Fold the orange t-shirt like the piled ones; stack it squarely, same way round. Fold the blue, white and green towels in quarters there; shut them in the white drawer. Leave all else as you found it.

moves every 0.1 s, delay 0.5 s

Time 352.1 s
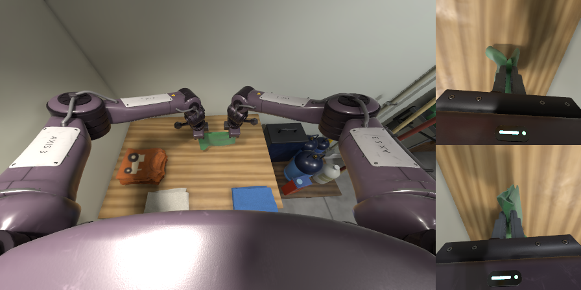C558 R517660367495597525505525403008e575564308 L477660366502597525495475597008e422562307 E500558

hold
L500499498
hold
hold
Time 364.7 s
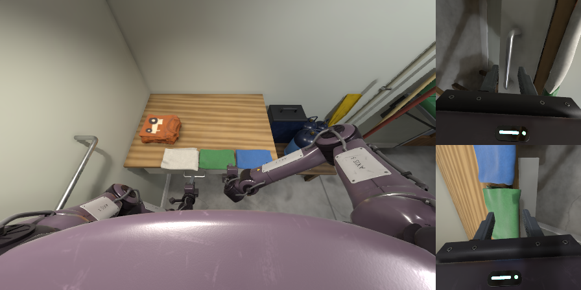C558 R516682325500572569500569428050e580582301 L462716322501550587500413550035e424614269 E500558

hold
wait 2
L500501502
L500504506500500500497e502503496
L500506509e503505492
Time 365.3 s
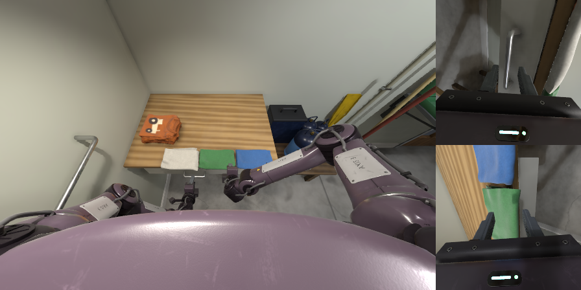C558 R516683325500572569500569428050e580582301 L462716323500550587500413550035e424614270 E500558

R500499500 L500506510e505505492
L500507511
R500500499 L500507510
L500505509
L500504507
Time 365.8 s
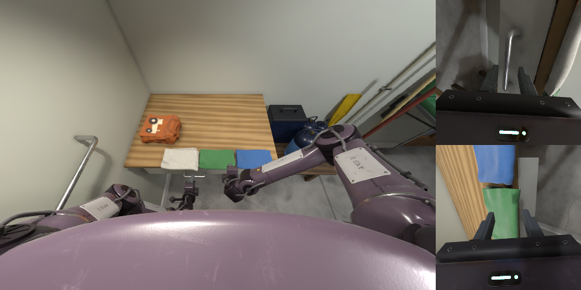C558 R516683325500572569500569428050e580582301 L462716325500550587500413550035e425614269 E500558

L500502504
hold
hold
L500499499500500500494
